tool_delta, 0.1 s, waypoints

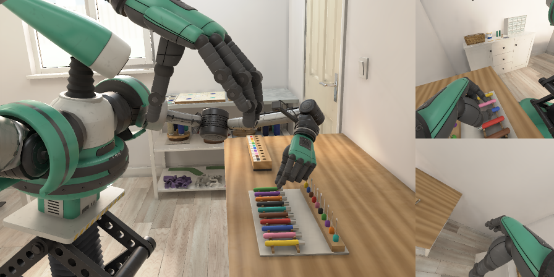R -13 88 410, 0 100 0, 97 0 -26, 96, tips 15 -12 123, 21 106 124, 4 106 125, -13 107 122, -28 104 102. L 167 386 889, -49 87 -6, 3 9 100, 8, tips 15 -30 124, 15 -63 125, 6 -44 74, -10 -40 66, -22 -39 59. Base. Camera 522, -1 28 96, 100 5 0

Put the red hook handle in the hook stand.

R500499500500500500500 L477505539500500499499t500500500i500499500m500500499r500500500l500500500 B500500500
